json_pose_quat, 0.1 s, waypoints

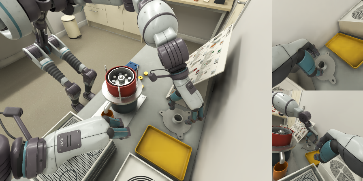R 857 -357 181, 15 46 -87, 69 58 43, 15, tips 21 40 153, 30 76 154, 6 75 154. L 1012 -122 73, 0 0 -100, -97 25 0, 60, tips 21 -18 153, 34 -98 154, 9 -99 154. Base. Camera 978 -442 540, -31 55 -77, 86 50 1
{"right": {"position": [0.857, -0.357, 0.181], "rotation": [0.022, -0.382, -0.889, -0.249], "gripper": 0.015, "thumb": [0.021, 0.040, 0.153], "index": [0.030, 0.076, 0.154], "middle": [0.006, 0.075, 0.154]}, "left": {"position": [1.012, -0.122, 0.073], "rotation": [0.001, -0.612, 0.791, 0.000], "gripper": 0.060, "thumb": [0.021, -0.018, 0.153], "index": [0.034, -0.098, 0.154], "middle": [0.009, -0.099, 0.154]}, "base": [0.000, 0.000, 0.000]}

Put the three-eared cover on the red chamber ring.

{"right": {"rotation": [0.023, -0.386, -0.889, -0.245], "thumb": [0.021, 0.040, 0.152], "middle": [0.006, 0.076, 0.154]}, "left": {"position": [1.012, -0.121, 0.034], "rotation": [0.000, -0.618, 0.786, 0.000], "gripper": 0.061, "thumb": [0.021, -0.017, 0.153], "middle": [0.009, -0.098, 0.154]}}
